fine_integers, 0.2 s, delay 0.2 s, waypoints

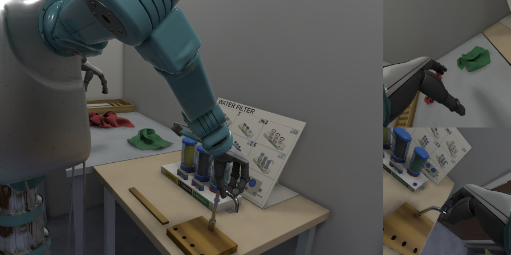R 220 -523 150, 0 -1 -100, 93 -36 0, 8, tips 15 35 125, 21 58 126, 4 60 125. L 459 237 246, 0 0 -100, -100 0 0, 96, tips 15 12 123, 21 -106 124, 4 -106 125. Base. Camera -364 -775 480, 81 51 -28, 55 -83 7
22035,-52258,15011,25881,17716,-27,847,1517,3523,12474,2091,5767,12597,435,5973,12505,45899,23715,24642,22214,-22210,7,9600,1521,1200,12309,2116,-10567,12423,410,-10621,12529,0,0,0

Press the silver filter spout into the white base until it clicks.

22010,-52248,15031,25908,17796,11,0,1546,4338,12265,2099,4998,12426,433,5639,12458,45899,23713,24642,22213,-22207,15,9600,1521,1201,12309,2116,-10567,12423,410,-10621,12529,-45,-52,-2
